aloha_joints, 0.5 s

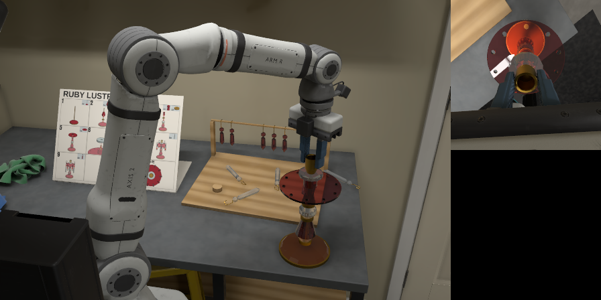R joints 51 9 97 0 73 165, 375 -361 1093, 0 -1 -100, -58 -81 1, 30. Torso joints 426. Camera -516 -348 1607, 85 18 -49, 20 -98 -2
[0.882, 0.153, 1.697, 0.009, 1.271, 2.880, 0.27, 0.426]

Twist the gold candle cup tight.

[0.882, 0.153, 1.695, 0.007, 1.273, 2.828, 0.41, 0.426]
